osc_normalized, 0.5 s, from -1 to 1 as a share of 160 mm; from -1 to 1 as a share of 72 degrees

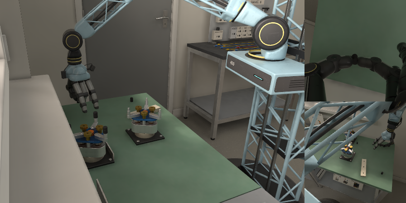R 858 -176 63, 0 1 -100, -54 84 1, 7, tips 0 -17 157, 30 98 175, 0 14 158, -30 100 174. Base. Camera 792 1020 562, -21 -89 -40, -98 22 2

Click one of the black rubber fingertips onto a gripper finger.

[-0.453, 0.450, 0.289, 0.000, 0.000, 0.000, 1.00, 0.000, 0.000, 0.000, 0.000, -0.008, 0.000, 0.000, 0.000, 0.000, 0.000, -0.026, 0.011, 0.000, 0.000, 0.000]
